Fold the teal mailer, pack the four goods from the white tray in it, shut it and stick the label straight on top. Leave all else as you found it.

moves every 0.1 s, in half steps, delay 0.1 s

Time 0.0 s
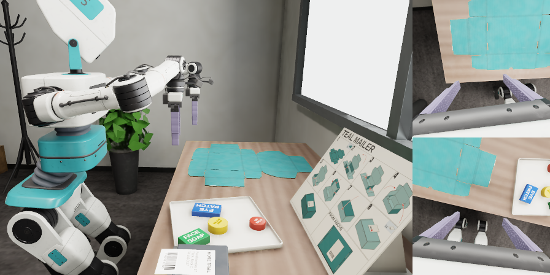C515 R471573511500600500505500400128e450523441 L484579619500600500505500400128e415522646

hold
R500494500 L500494500
R500480500e500482500 L500480500e500482500
R500464500e500464500 L500464500e500464500
R500454500e500456500 L500454500e500456500
R500454500e500456500 L500452500e501456499
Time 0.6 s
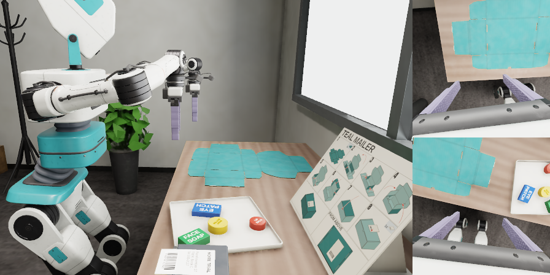C515 R471567511500600500505500400128e450519441 L484573619500600500505500400128e415518646

R500456500e500456500 L500456500e500456500
R500464500e500460500 L500466500e499460501
R500480500e501474499 L500482500e499474501
R500496500
hold
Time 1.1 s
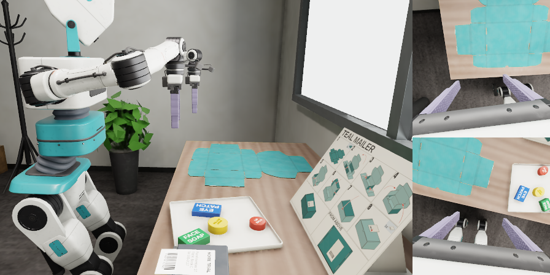C515 R471558511500600500506500400128e450508441 L484564619500600500505500400128e415507646

hold
hold
hold
B504500506
B515500520
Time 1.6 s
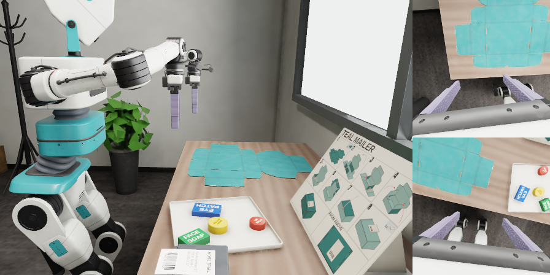C515 R471558511500600500506500400128e450508441 L484564619500600500506500400128e415507646

L500500503 B530501537
R504502504 B541502551
B546502558
R500500503 L499502501 B546502558
B539502550
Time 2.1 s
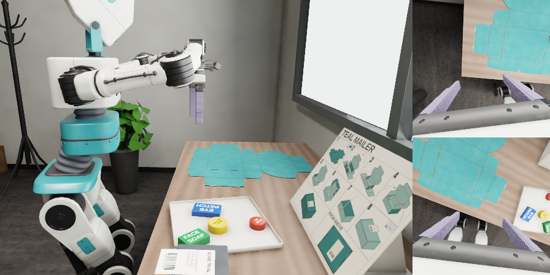C515 R493558535500600500525500403128e486508463 L484564644500600500525500403128e411508658

B528501536
L499498499 B514501518
R497498494
L501496496
hold
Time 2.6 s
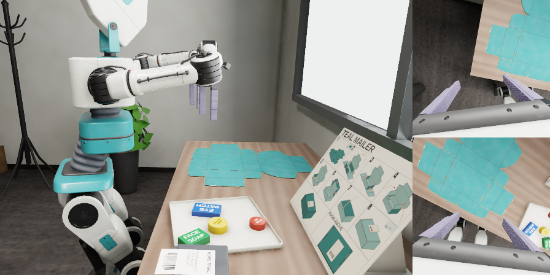C515 R500558545500600500531500405128e498508473 L484564653500600500531500405128e410508662

hold
hold
hold
R481500515509512511460 L525526476500514500460
R460502531519526523460 L549554453500528500460
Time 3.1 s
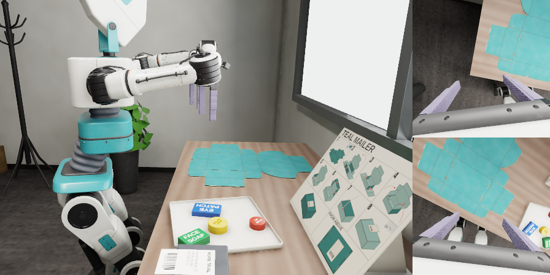C515 R499558545499600501530501405128e497508472 L484565652500600500530500405128e410507661

R453498539524534530460 L557564444500532500460
R451490542524536533460 L557560444500532500460
R449480546523540537460 L556560445501534499460
R450472549523544543460 L553556448500532497460
R451462550522546547460 L533534468499518499460e530506479
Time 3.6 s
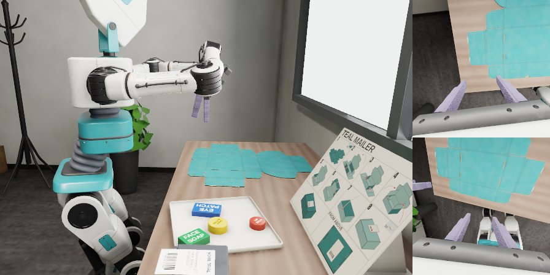C515 R485555557473593527491525404053e498515468 L500582637499600500499500400086e426513654

R455452551519548550460 L509510490500506500460e510500493
R462440552519552556475 L500500500501500499460e500498500
R472432553518554560500 L499500501500498500460
R486422550515554566500 L499500501500500500460
R496414548513554572500e495516476 L500500500499500499476
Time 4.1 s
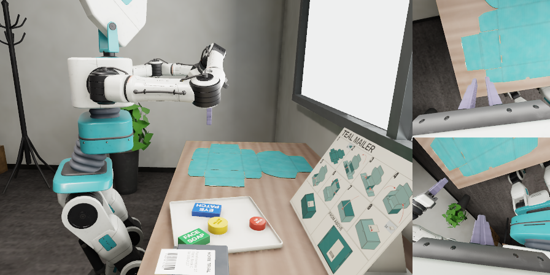C515 R475539571453565560435520427000e498523462 L503585635500600500494500400014e430514651

R510410545512554576500
R524410541510554580500 L500498500500500500500
R544410535509552585500
R559412530509552587500 L500500500
R574420523508550592500
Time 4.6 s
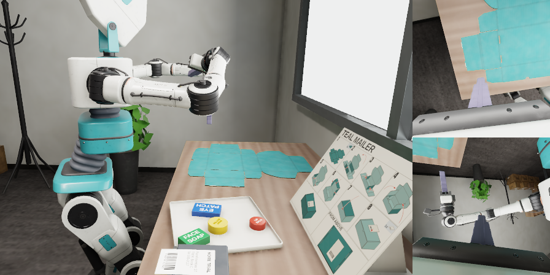C515 R482514582458522588413462469000e496527455 L503585634500600500494500400000e430514652

R585432514508548595500
R597446507508546597500
R603460500508544600500
R609480491510544602500
R608500483510542602500
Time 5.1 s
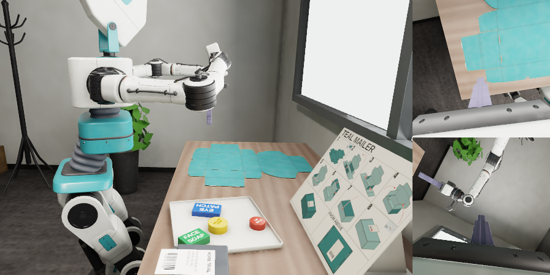C515 R510499585500493600482402493000e493520446 L503585634500600500494500400000e430514652

R607522476510542602500
R602542472510542602500
R591562467508542600500
R575580463507542599500
R556596460507544596500
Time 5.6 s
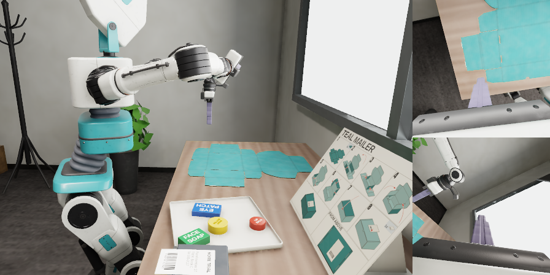C515 R534510578539503592559422478000e489503443 L503585635500600500494500400000e430514652

R542608457504544593500
R524618454502544589500
R502620450499546586500
R484620447498546582500e491462522
R467618445493546578500e501488514
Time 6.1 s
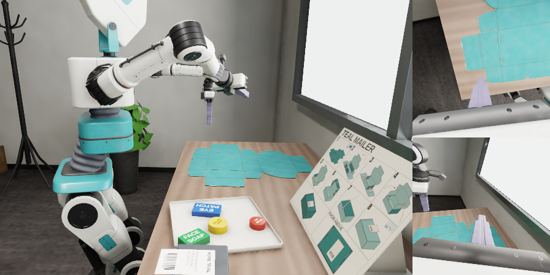C515 R542541565555544571582489443000e486489447 L503585634500600500494500400000e430514652

R450614443489546574500e509512505
R437606442487544570500e507510507
R427596438484544564500e503498511
R420582437480542557500e503496514
R417570434477540552500e503496514
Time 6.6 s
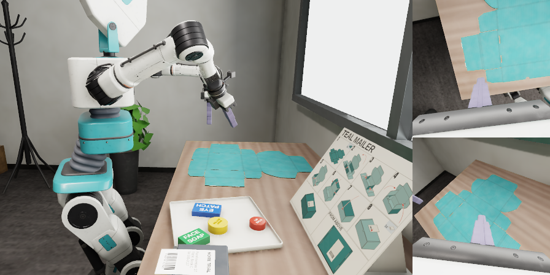C515 R524572546535585539539524411000e487489450 L503585634500600500494500400000e430514652

R415560433475538548500e503496514
R417546434475534542500e502494515
R418536435473532538500
R421524438472530534500
R431516445474524528500
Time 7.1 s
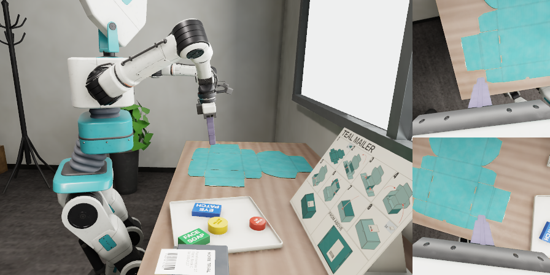C515 R503583529510599511503510401000e487488453 L503585634500600500494500400000e430514652

R460508466482514516500
R487502488
hold
hold
R492542503 L490540502
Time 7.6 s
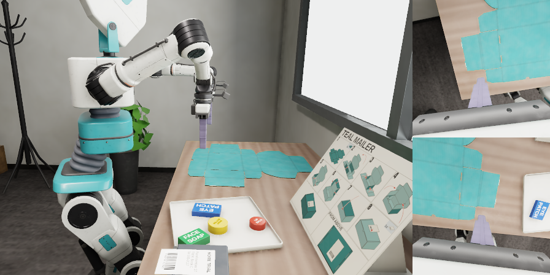C515 R496585523500600500493500400000e488488455 L503585634500600500494500400000e430514652

R482584508e529552516 L480582501
R479598508 L476600502
R479594508503500500500e527566514 L479594499
R482582505e522562515 L482582499
R487570505e515546516 L487568499
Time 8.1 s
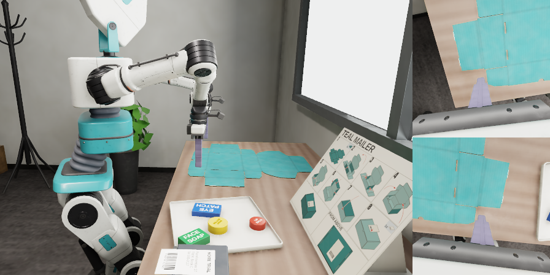C515 R491607525500600500494500400000e494500459 L498607635500600500494500400000e427522654

R493554505e510542512 L493554499
R497538503e508546497 L496540499
R501520501 L500520497
hold
L500500500
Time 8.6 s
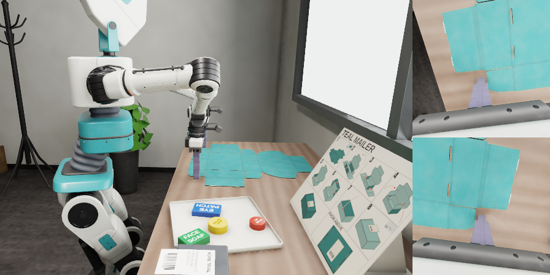C515 R489617525500600500494500400000e497512461 L496617634500600500494500400000e427528654

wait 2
R502500507 L500500494
R501500514 L498498490
R499498516 L498498487
R498498514500498500500 L494498486500498500500
R500498500500494500500 L484498482500496500500
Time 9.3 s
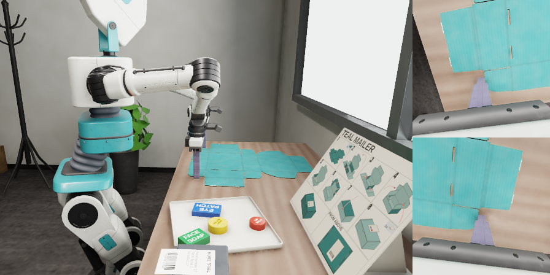C515 R489617528500600500494500400000e497512464 L496617632500600500494500400000e427528654

R500498489503492500500 L469500474500492500500
R499498480503488500500 L456500465497490500500
R499498477503486500500 L449500461497488500500
R499498475503484500500 L443500458496486502500e475494515
R499498475503484500500 L440500456496484502500e471492517
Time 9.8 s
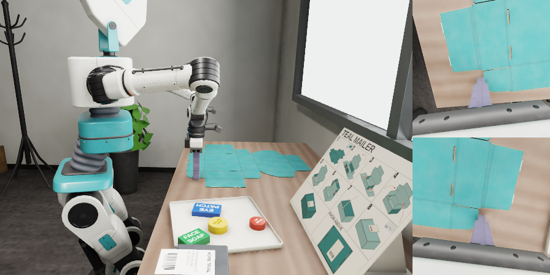C515 R489617523500600499502499400000e496512459 L487617627501600502502502400000e422527657

R500498473503482500500e490506464 L439500451496482502500e475496515
R500498473503482500500e488514457 L436500449496482502500
R500498473503482500500e487510461 L439500449496484502500
R500498476503482500500e487506467 L440500450496484502500
R499498480503484500500e487508469 L443502453496486502500
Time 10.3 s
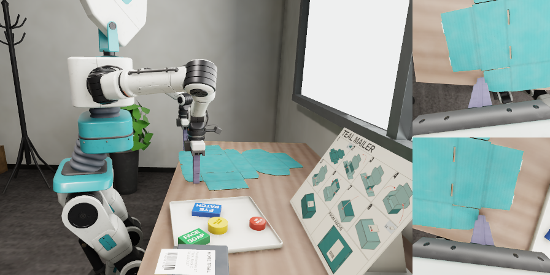C515 R490617513500600499520499402000e493513447 L469617615501600502520502402000e414526661

R499498483503486500500e487512469 L450500454496486502500
R499500486503488500500e489510474 L459500459496488502500
R500498492503490500500e491510478 L466500466496490502500
R497498497 L479500475
R497498503503496500500
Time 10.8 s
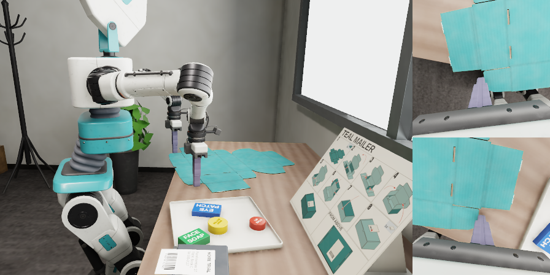C515 R490617507500600499530499405000e490516441 L458617607500600502531502405000e413527661

hold
L501500493496500499500
hold
hold
R498500509 L502500491
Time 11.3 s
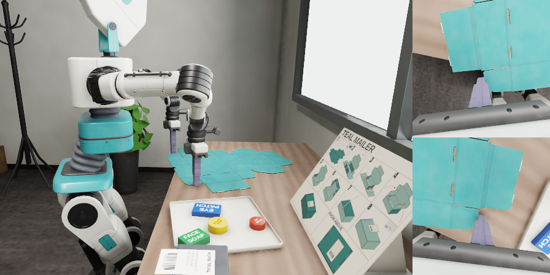C515 R490617507501600499531499405000e490516441 L457617607500600501532501405000e413527662

hold
R498500509 L502502491
hold
R498494509 L502492491
R496482510 L504480490
R495462514 L505464486
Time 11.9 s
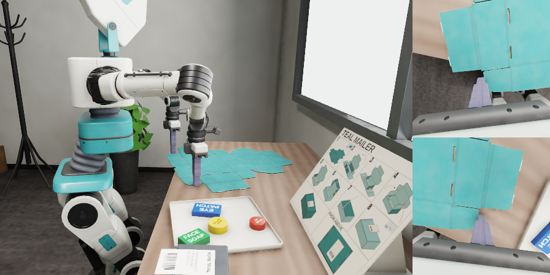C515 R490617507501600499531499405000e490515441 L457616606500600502532502405000e413526662

R494448521504500501500 L505452480
R493450526 L506452476
R493460526 L507462474
R492472523 L508472477
R495482517 L505484483
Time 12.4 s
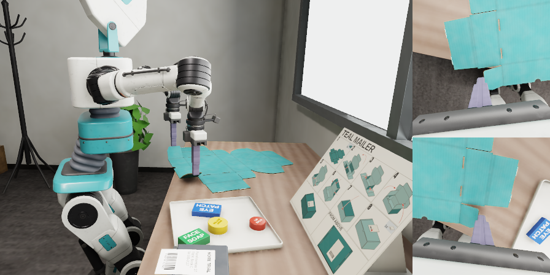C515 R489606511500600499531499405000e490511441 L458606603500600501532501405000e414523661

R505516488 L496516513
R513548460e486520471 L487548540
R512560457 L486560542
R509554470 L490554529
R500534500 L500534500
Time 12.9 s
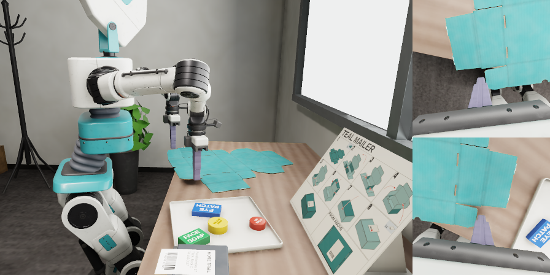C515 R490612506500600500531500405000e488513437 L457612608500600500531500405000e409526663

R491508527 L510510474e533498487
R491478533 L513478468e532486489
R491454527 L509452473
R487442540 L513442460
R484444553 L516446447
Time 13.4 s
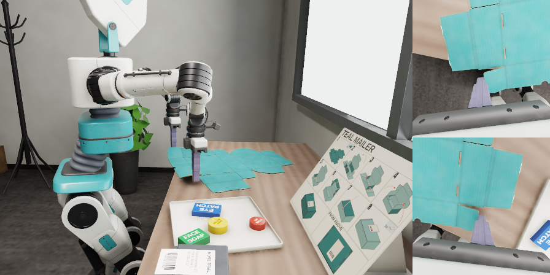C515 R489610511500600500531500405000e491512443 L459610603500600500531500405000e416524660

R480454563 L520456437
R479468567504500501500e518482557 L521468433496500499500
R479486565514500505500e510496531 L520486434486500495500
R480504560527500509500e501518493 L519504438474500493500
R482518554533500511500e496536472 L516518444466500490500
